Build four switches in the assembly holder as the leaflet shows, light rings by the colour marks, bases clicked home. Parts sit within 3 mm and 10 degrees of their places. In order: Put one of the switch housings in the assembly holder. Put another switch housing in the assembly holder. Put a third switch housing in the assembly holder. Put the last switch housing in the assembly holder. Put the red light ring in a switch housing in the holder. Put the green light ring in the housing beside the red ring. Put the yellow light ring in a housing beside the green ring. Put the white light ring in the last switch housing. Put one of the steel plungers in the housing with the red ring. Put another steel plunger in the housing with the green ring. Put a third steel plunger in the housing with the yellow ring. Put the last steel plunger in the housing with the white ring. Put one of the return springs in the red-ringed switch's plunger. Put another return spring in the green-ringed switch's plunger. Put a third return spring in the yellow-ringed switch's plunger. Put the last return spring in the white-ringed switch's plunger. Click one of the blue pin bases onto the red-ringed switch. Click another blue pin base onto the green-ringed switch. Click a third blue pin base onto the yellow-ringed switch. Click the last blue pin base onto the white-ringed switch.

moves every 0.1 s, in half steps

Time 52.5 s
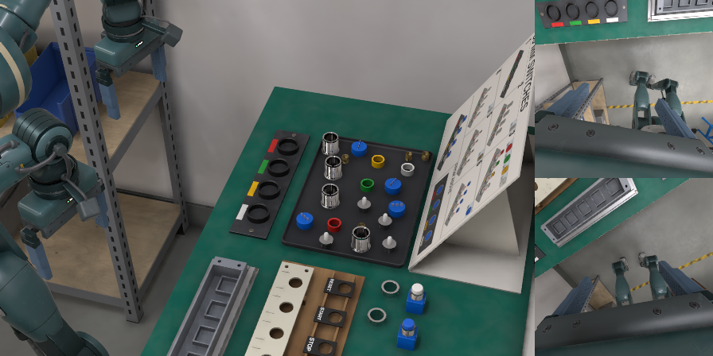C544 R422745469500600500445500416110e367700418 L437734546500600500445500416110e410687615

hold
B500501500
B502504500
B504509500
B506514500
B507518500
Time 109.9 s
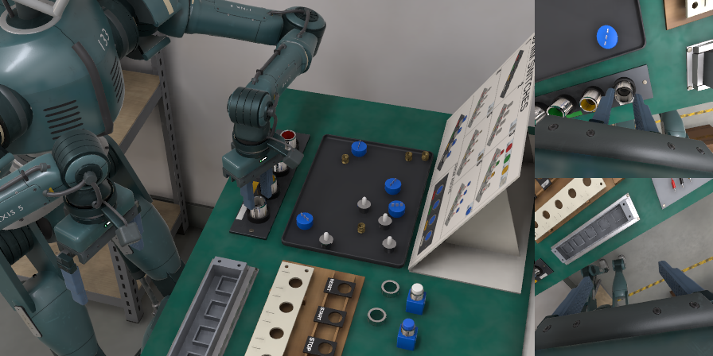C544 R437745457500600500445500416110e369710429 L486790539502600501428502431032e506748610

L516482500500498500487
L536490502500496500500
L558496503500496500500
L578498504500494500500e501484520
L591500505500492500500e503480518
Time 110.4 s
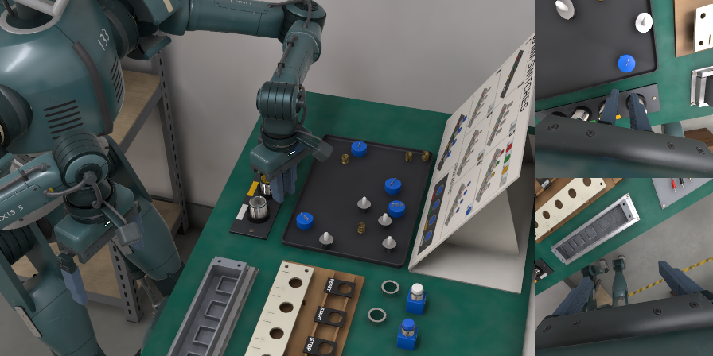C544 R437745457500600500445500416110e369710429 L500788540501600501431501428019e506745613

L597500504500490500500
L598500506498488499500
L598500506498488499500
L593500506500492500500
L584500504500494500500
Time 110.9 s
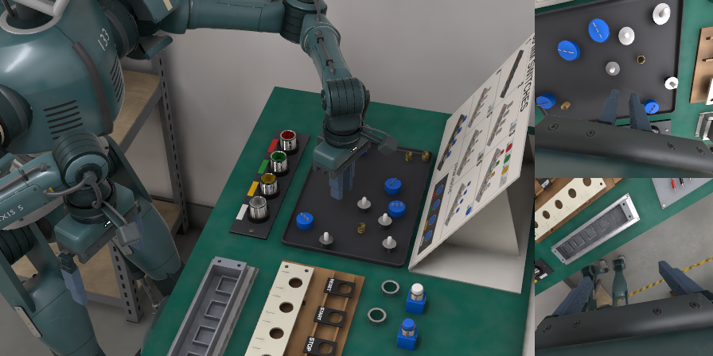C544 R437745457500600500445500416110e369710429 L526788541500600501438500422019e507742614

L567502502500494497500
L543506503500496497500
L523508501
hold
hold
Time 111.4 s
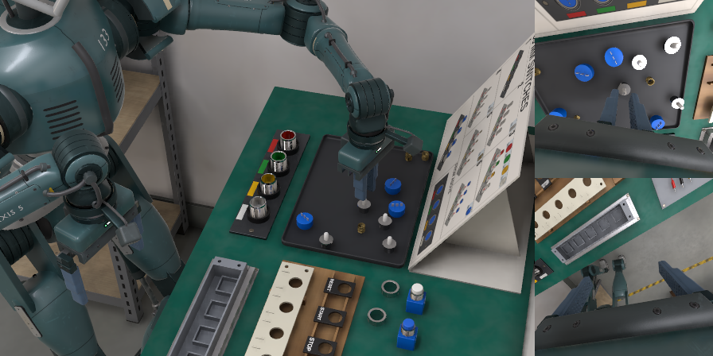C544 R437745457500600500445500416110e369710429 L535789541501600500440501420019e507742611

hold
hold
L500510500
L500522500
L500526500
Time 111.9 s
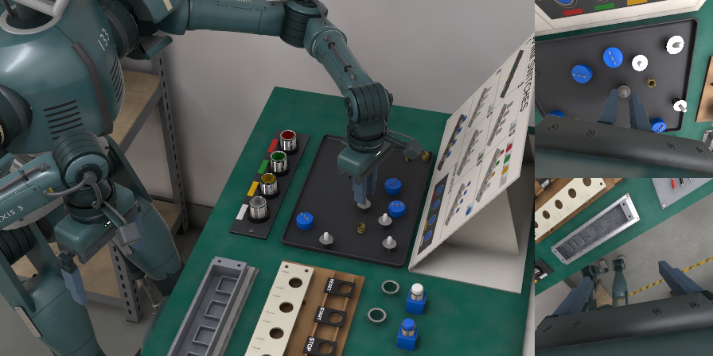C544 R437745457500600500445500416110e369710429 L534792541501600500440501420019e507742611

L500520500
L500512500
L500504500
hold
L500500500500500500488
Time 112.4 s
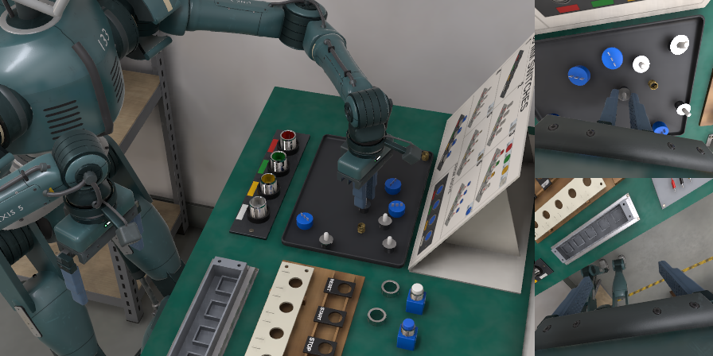C544 R437745457500600500445500416110e370710429 L534794541501600500440501420019e507744611

hold
hold
hold
L500498500
L500484500
L499468502
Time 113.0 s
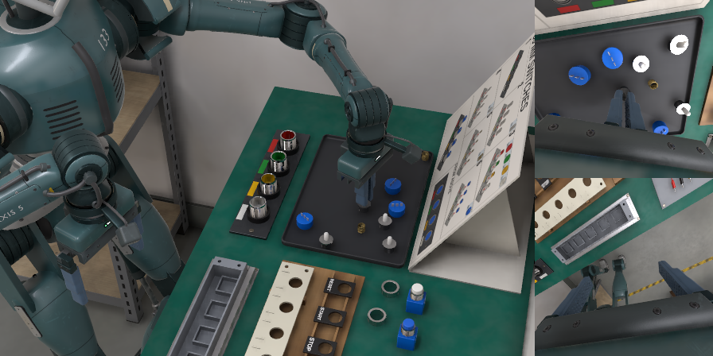C544 R437745457500600500445500416110e369710429 L534793541501600500440501420007e507743611

L492450509
L486440519
L470456540e496478544
L454478556e488482566
L443492569e479492577
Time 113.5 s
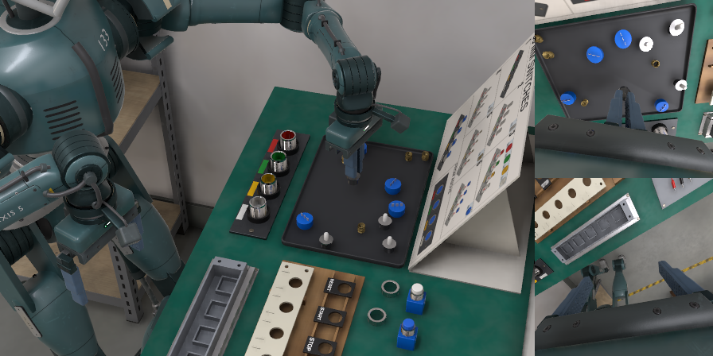C544 R437745457500600500445500416110e370710429 L528781549502600500440501420007e506738621

L439498577e470494583
L436502580e464490588
L435502578e459484584
L435502578e452478586
L438500578e447470579
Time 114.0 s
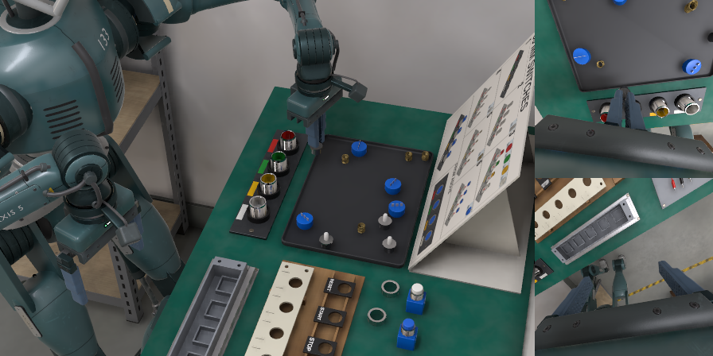C544 R437745457500600500445500416110e369710429 L511782571502600500440501420007e496734644

L441500574
L448502563
L462506544
L479510527
L491508513
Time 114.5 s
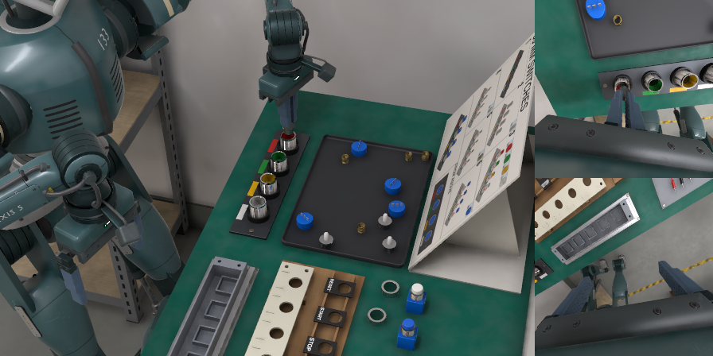C544 R437745457500600500445500416110e369710429 L500783585502600500440501420007e484727659

hold
hold
hold
L501502498
L501506498
L500510500
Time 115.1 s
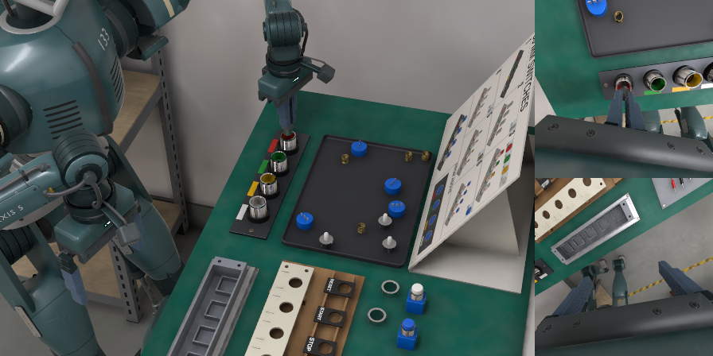C544 R437745457500600500445500416110e369710429 L499784586501600500440501420007e483727659

L500510500
L500510500
L500510500
L500510500
L500510500
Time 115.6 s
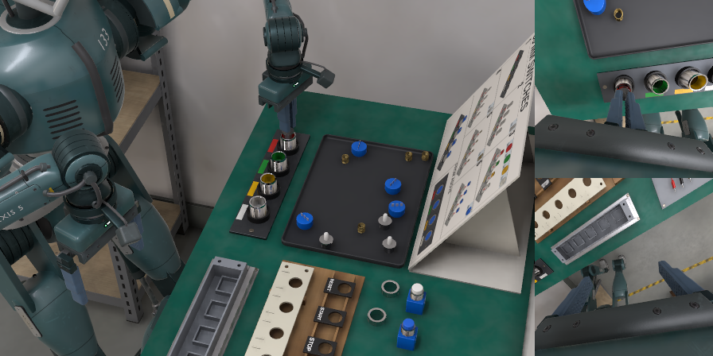C544 R437745457500600500445500416110e369710429 L499787586501600500440501420007e483728659

L500510500
L500510500
L500510500
L500510500
L500510500
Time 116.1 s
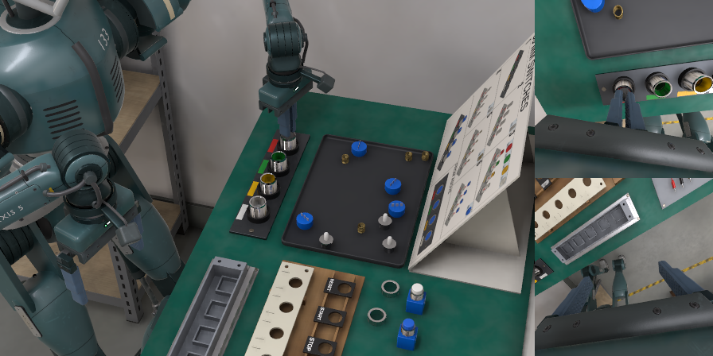C544 R437745457500600500445500416110e369710429 L499790586501600500440501420007e483728659

L500510500
L500508500
hold
hold
hold
L500500500500500500508
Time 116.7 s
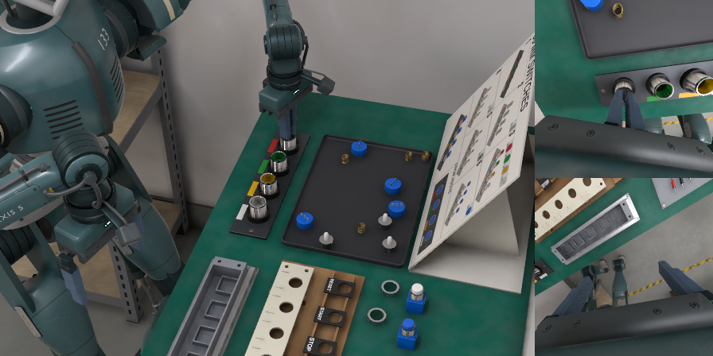C544 R437745457500600500445500416110e369710429 L499791586501600500440501420007e484728659

hold
hold
hold
L501494498
L503484497
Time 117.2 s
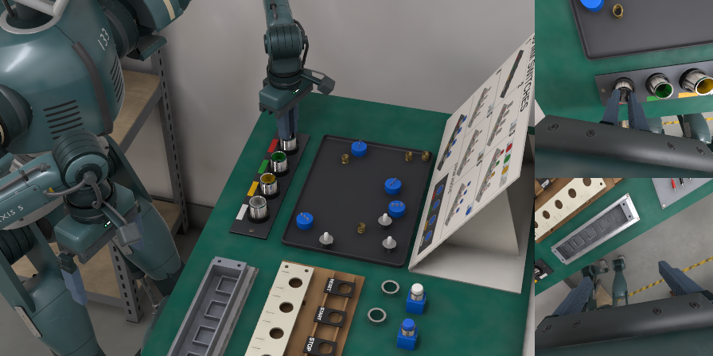C544 R437745457500600500445500416110e369710429 L500790586501600500440501420015e484728659

L509482487500500500504
L521488473
L536496455
L550500440
L559500429
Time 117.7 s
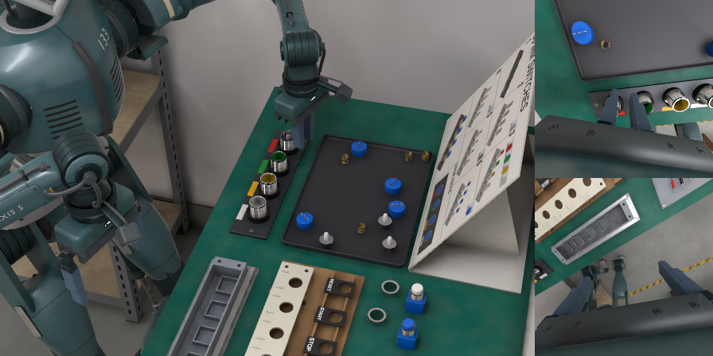C544 R437745457500600500445500416110e369710429 L507788576501600500440501420019e492734650

L563500425e551526423
L561500423
L561500423
L561500423
L563500425
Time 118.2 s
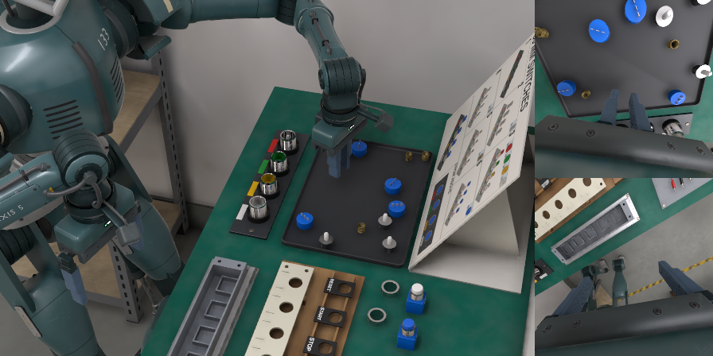C544 R437745457500600500445500416110e369710429 L523788555501600501440501420019e503740627

L563500425
L563500425
L560500428
L554500435
L542504449
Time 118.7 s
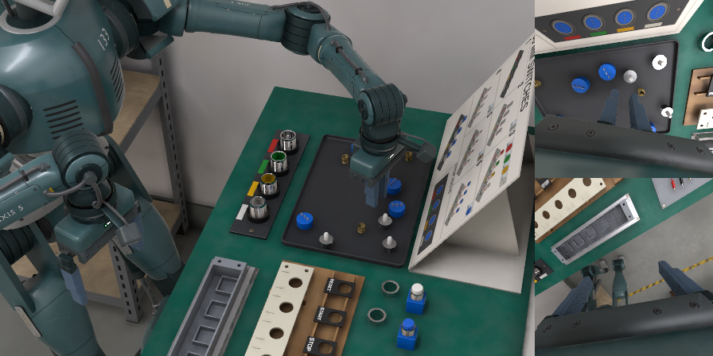C544 R437745457500600500445500416110e369710429 L540787534500600501440501420019e508741603

L529508467
L517508483
Le502492494
L501502498
L500500500
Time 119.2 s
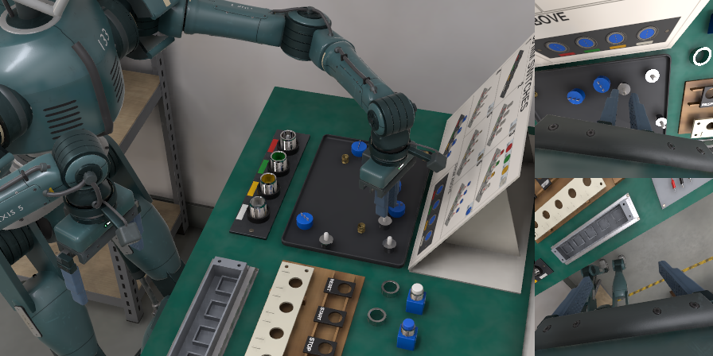C544 R437745457500600500445500416110e369710429 L543789530501600501440501420019e508740597

hold
L502506501
L500516500
L500524500
L500524500
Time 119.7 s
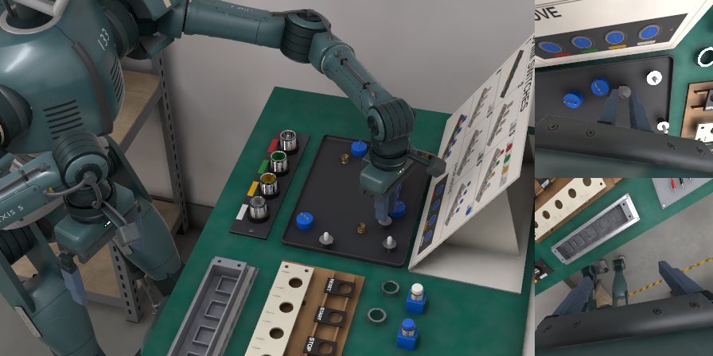C544 R437745457500600500445500416110e369710429 L543792530501600500440501420019e508741597

L500516500
L500506500
L500502500
L500500500500500500489
L500500500
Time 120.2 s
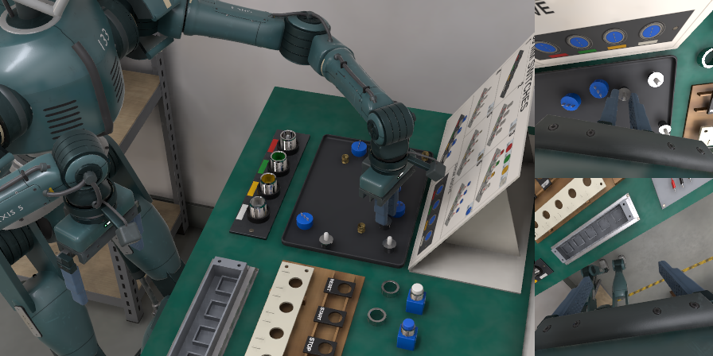C544 R437745457500600500445500416110e369710429 L543794530501600500440501420014e508742597

hold
hold
L500498500500500500497
L499484502
L495468503
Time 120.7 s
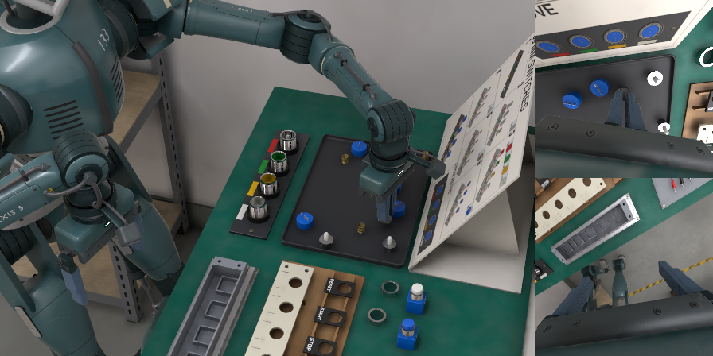C544 R437745457500600500445500416110e369710429 L543792531501600500440501420006e508742597

L484450512
L471442525
L454456537
L441478547
L433492553
